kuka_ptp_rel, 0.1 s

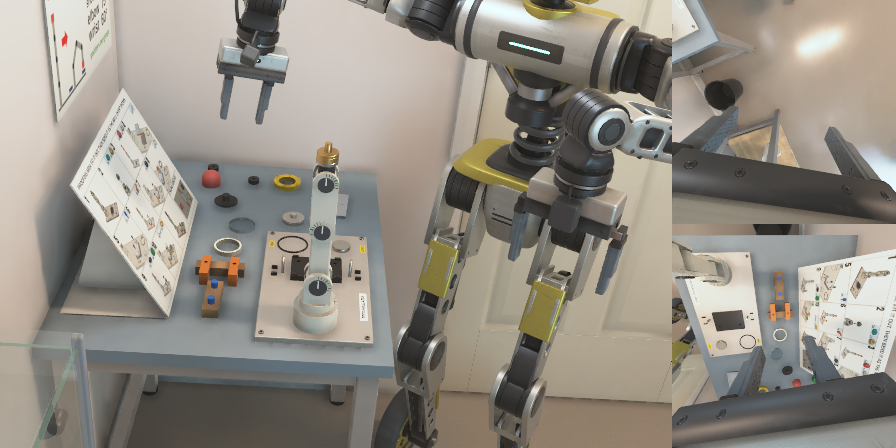R joints 128 66 -123 105 95 -88 170, 433 -369 357, 10 -13 -99, 69 -71 16, 50. L joints 89 38 -74 77 -94 105 -142, 528 235 353, 0 0 -100, 0 100 0, 110. Torso joints 455. Base. Camera 1469 452 936, -74 -44 -51, -55 83 8

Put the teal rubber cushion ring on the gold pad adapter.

R: PTP_REL {A1 0.31, A2 3.53, A3 -0.05, A4 1.44, A5 -0.54, A6 -0.82, A7 -5.10}
L: PTP_REL {A1 0.03, A2 -0.10, A3 -0.02, A4 -0.04, A5 -0.02, A6 0.03, A7 0.05}
